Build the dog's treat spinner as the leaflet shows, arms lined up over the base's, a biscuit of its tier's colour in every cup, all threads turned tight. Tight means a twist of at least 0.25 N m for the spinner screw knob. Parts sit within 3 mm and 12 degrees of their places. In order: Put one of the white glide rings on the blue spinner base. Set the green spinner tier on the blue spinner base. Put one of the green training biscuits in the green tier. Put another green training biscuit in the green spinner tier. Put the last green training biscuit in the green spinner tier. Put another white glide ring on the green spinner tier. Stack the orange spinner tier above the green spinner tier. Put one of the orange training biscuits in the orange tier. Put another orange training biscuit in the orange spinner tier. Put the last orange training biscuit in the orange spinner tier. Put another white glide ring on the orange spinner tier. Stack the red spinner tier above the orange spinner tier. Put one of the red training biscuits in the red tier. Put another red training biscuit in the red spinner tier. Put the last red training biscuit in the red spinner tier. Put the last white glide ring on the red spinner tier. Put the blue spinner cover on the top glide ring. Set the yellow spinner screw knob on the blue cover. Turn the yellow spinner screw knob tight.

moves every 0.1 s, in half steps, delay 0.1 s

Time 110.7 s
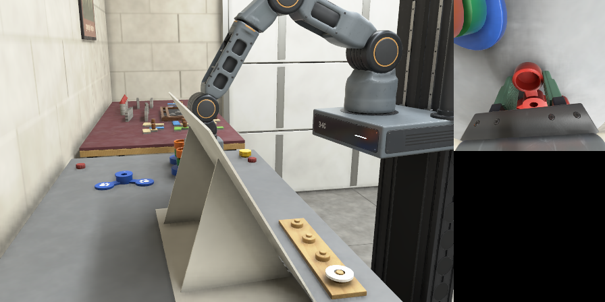C514 R485589510500600500597500522046e534470524

hold
R501470502500500500490
R499436503
R498404508500498500500
R499392520500496500500
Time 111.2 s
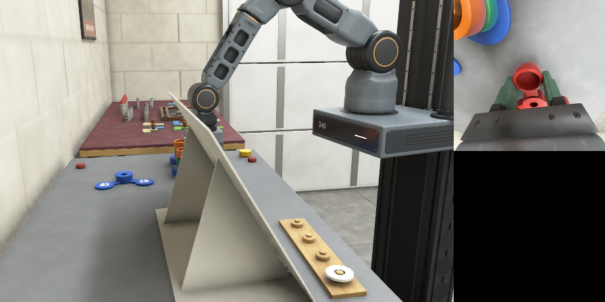C514 R485581510500600500597500522046e536466525

R496386539500490500500
R495386559499484498500
R491404582501478497500
R485422602502472499500
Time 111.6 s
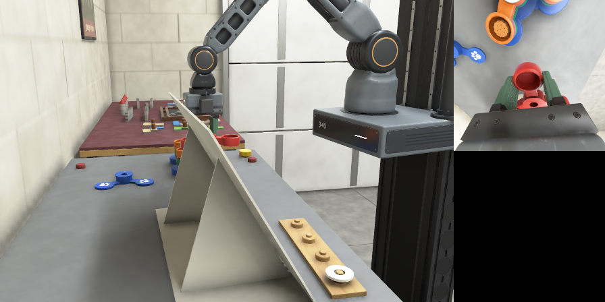C514 R484557520499600500595501531046e545452531

R484444618502468499500
R483460628500466500500
R482478629500466500500
R483492621502468499500
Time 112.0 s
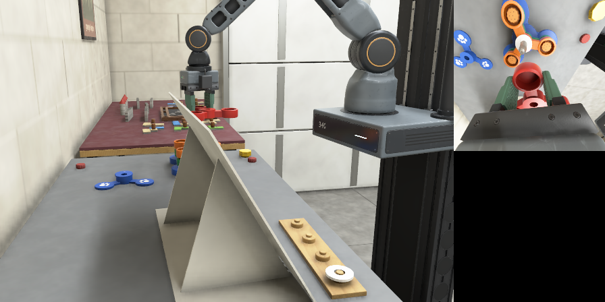C514 R480547544500600499585501552046e550446542

R490518587502476499500
R494540548500486500500
R497536517
hold
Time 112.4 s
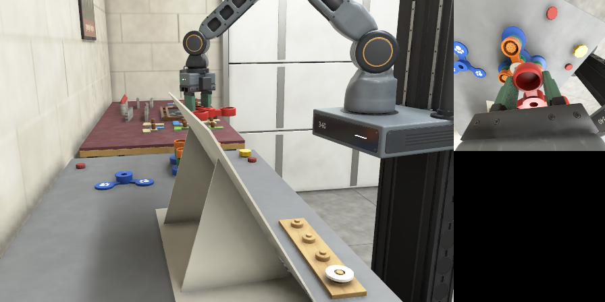C514 R478551559500600500577500564046e547449550

hold
hold
hold
hold
hold
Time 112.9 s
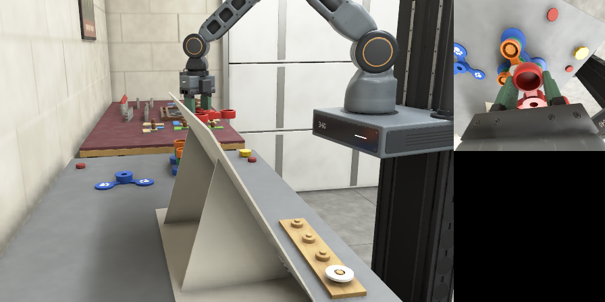C514 R478552560500600500577500564046e546450551

R478502496
R454506493502500499500
R444512490
R450516491
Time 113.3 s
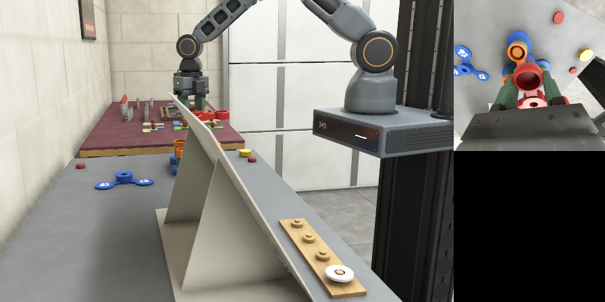C514 R472553559500600500577499564046e543453550

R469522494
R486528497
R497528499
R500526500
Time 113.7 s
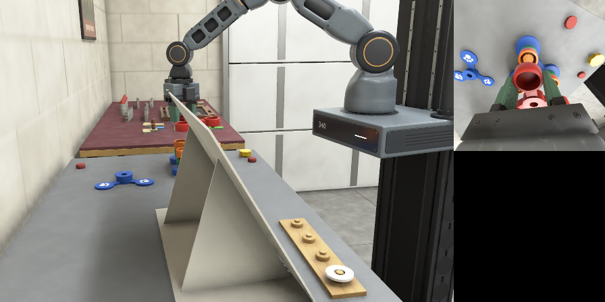C514 R466558557501600500577499564046e537460550

R500536500
R500550500
R500548500
R500536500500500500512
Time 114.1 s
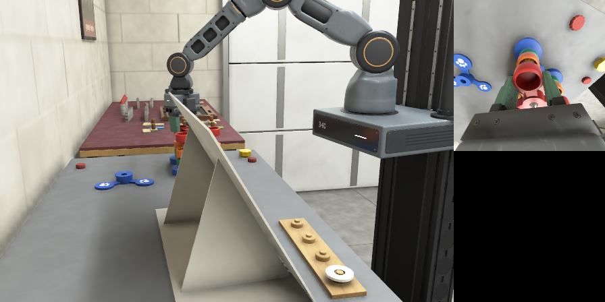C514 R467566557500600500577499564046e535464550

R500518500
hold
R500500500
hold
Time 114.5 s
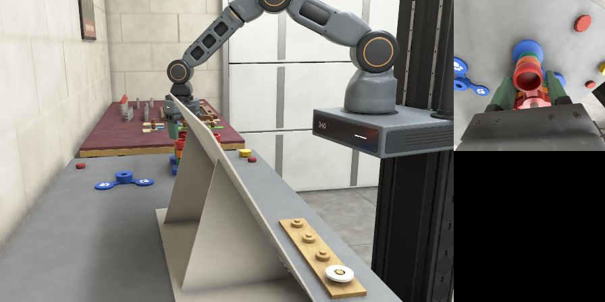C514 R467570557500600501577499564058e533467550

hold
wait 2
R500470500498500501500
R504438499
R523410501497496499500
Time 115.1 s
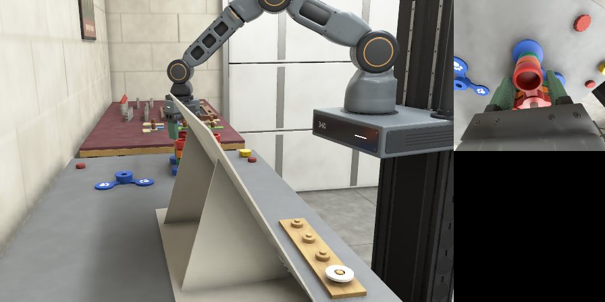C514 R467568557500600500577500564058e534466550

R549410505495490496485
R585446507492482491500
R613492510489474488500
R623530510488472486500
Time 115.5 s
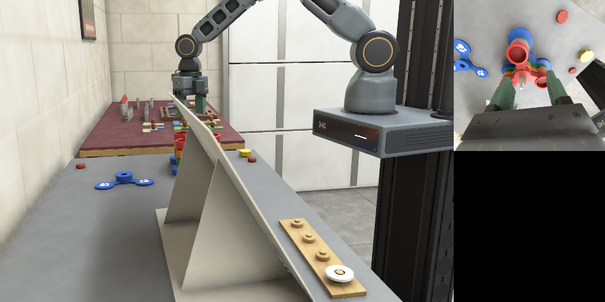C514 R476552558502600497572501569058e544452551

R623548510488474486500
R621558509490474485500
R619562511491474487500
R612570511493476486500
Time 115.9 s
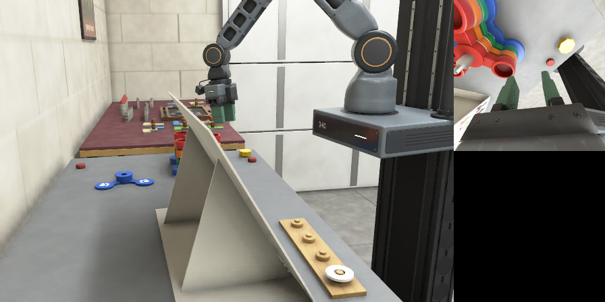C514 R501560561512599490558501582043e551446554

R596574509494480487500
R562570506496486491500
R531560503
R510536500499498498500
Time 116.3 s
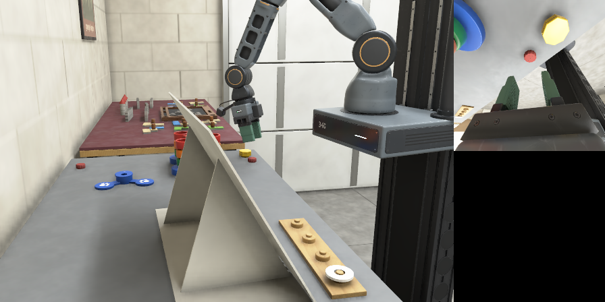C514 R521574563522597488545501589043e548450558

R503512501
R500500500
hold
hold
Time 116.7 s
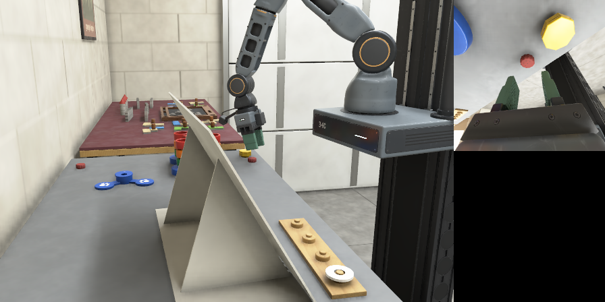C514 R523579563523597488544501590043e545453559

R502518499502500499500
R504536499
R504542499
R502534499
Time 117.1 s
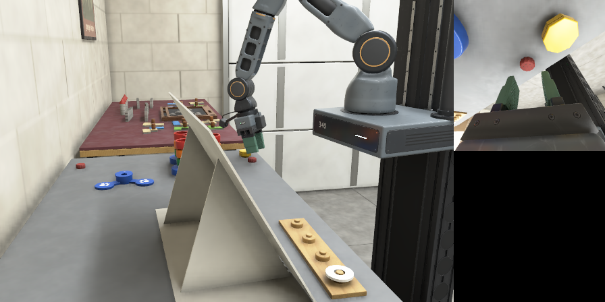C514 R523583562523597489544500590043e543456559

R500518500
hold
hold
R500500500500500500482
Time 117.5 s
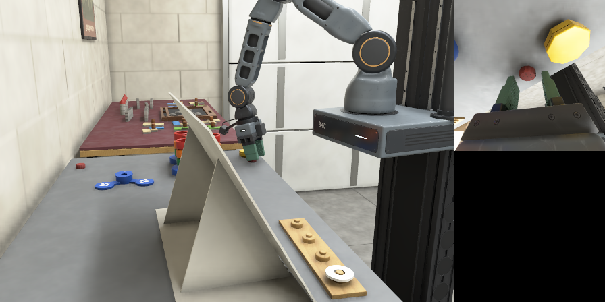C514 R523587562523597489544500590043e540459560

hold
hold
hold
hold
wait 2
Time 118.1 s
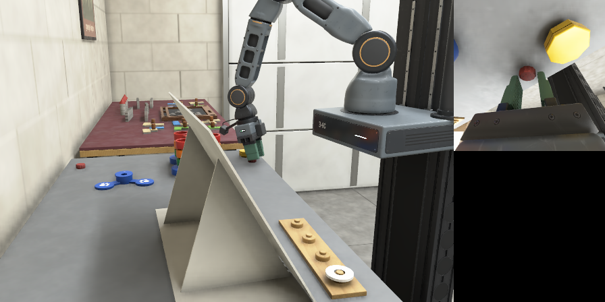C514 R523587562523597489544500590027e540459560

hold
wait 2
R500470500
R496438498500498500500
R488404494501496502500
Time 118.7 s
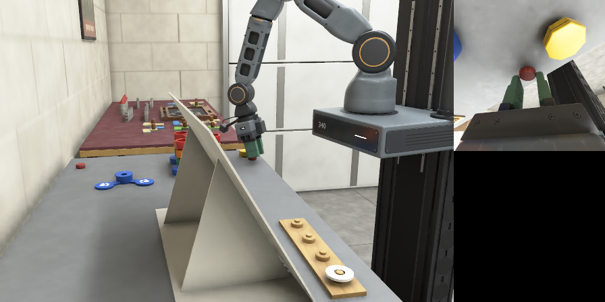C514 R523581562523597489544500590027e544455559

R475390488500492500500
R446394479500484500500
R420414468501476497500
R397448459501470497500
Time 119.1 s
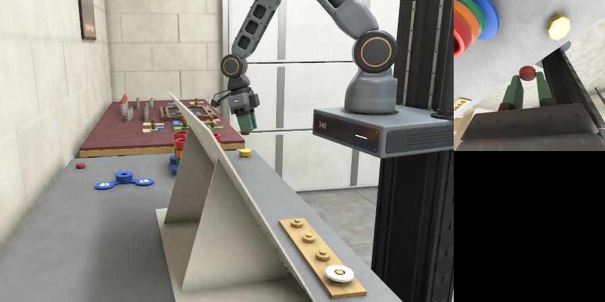C514 R513561558524597492534500594027e552445553

R390478457500468500500
R408502461500472500500
R436514474500480500500
R468514488
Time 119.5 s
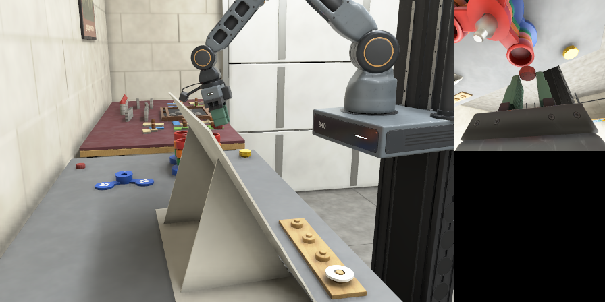C514 R494559550526597497515499599027e544452548

R488506496
hold
hold
hold
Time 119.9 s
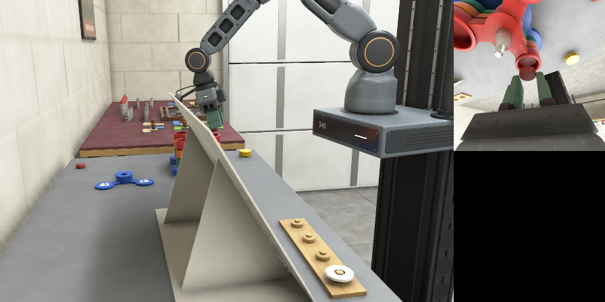C514 R493560550526597497514500599027e543454547

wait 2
R498512501
R498522504
R499526503
R500520500498500501500
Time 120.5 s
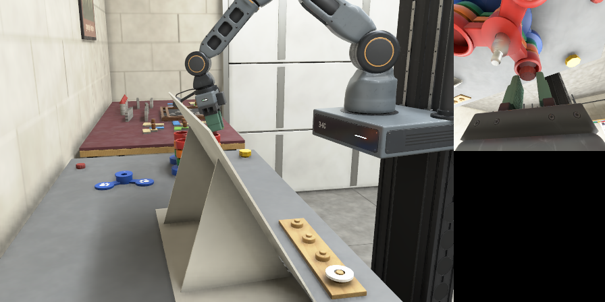C514 R492563550526597497514500599027e541455547

R500512500
R500504500500500500503
hold
hold
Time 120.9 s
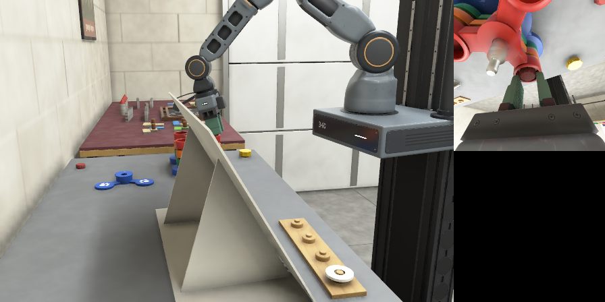C514 R493565550525597496514500599027e540456548

hold
hold
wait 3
R494482516499492503513
R487466538500482507500
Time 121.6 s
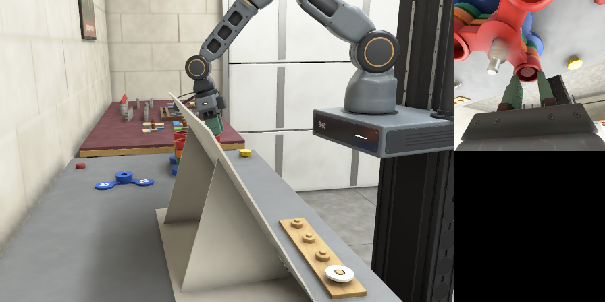C514 R493565550525597496514500599030e540456548

R475476573500466514500
R464500603501452519500
R457520617498444521500
R457530617496444522500
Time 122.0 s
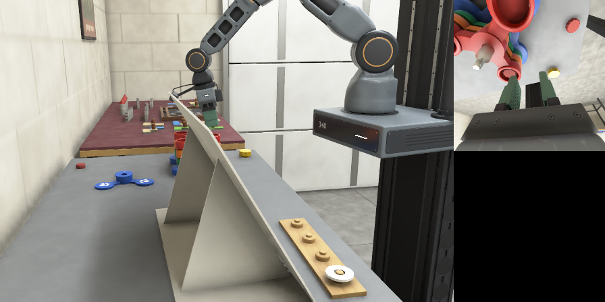C514 R486562567515599501487501599043e542456556

R463552605495450521500
R470572586495458518500
R480576552498474511500
R490564521
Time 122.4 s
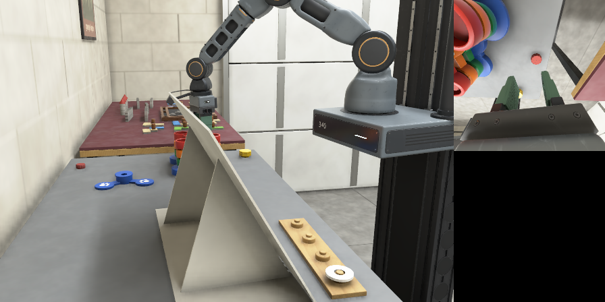C514 R479573587501600500455501589043e537467566

R498538504501498502500
R500516500
hold
hold
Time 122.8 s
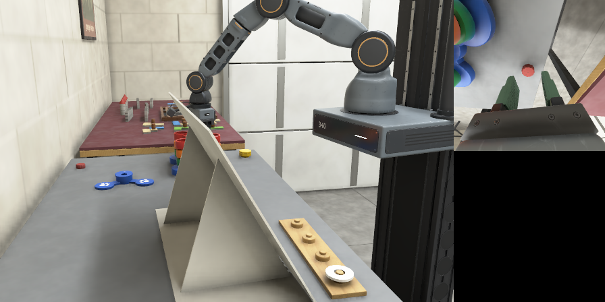C514 R478580588500600500453500588043e536470567

hold
hold
R502520499
R502540496
R502546496
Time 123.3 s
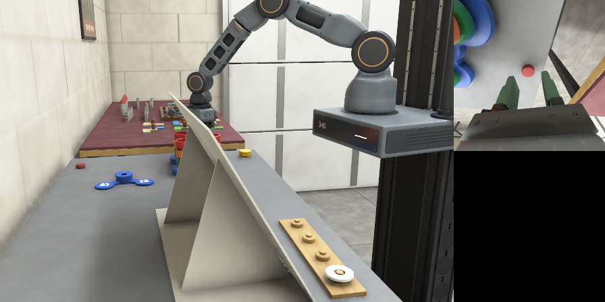C514 R479581588500600500453500588043e535471567

R502536499498500501500
R500520500
R500508500
hold
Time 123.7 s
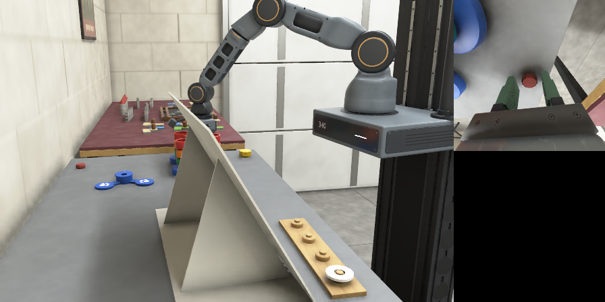C514 R479589587500600499453501588043e533476568

R502500499500500500482
hold
hold
hold
